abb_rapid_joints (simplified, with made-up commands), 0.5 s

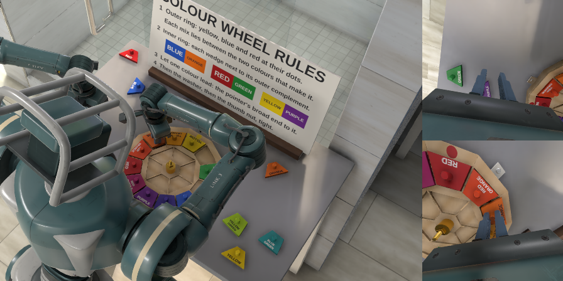R joints 94 5 -101 95 -90 75 120, 393 73 44, 5 7 -100, 50 86 8, 12. L joints 115 68 -123 131 -90 77 -110, 335 268 60, 0 0 -100, 17 -99 0, 27. Torso joints 356. Base. Camera -296 -528 1401, 47 28 -83, 56 -83 4
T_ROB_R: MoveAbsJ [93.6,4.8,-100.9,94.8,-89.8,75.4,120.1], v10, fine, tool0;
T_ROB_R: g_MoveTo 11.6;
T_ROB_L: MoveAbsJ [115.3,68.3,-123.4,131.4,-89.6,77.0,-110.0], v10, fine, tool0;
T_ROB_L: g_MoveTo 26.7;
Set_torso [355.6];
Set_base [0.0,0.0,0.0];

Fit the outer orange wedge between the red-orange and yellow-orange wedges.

T_ROB_R: MoveAbsJ [93.3,3.9,-101.4,93.2,-88.3,77.2,119.3], v20, fine, tool0;
T_ROB_R: g_MoveTo 7.6;
T_ROB_L: MoveAbsJ [115.4,68.2,-123.4,131.4,-89.6,77.0,-110.0], v10, fine, tool0;
Set_base [-0.1,0.0,0.0];
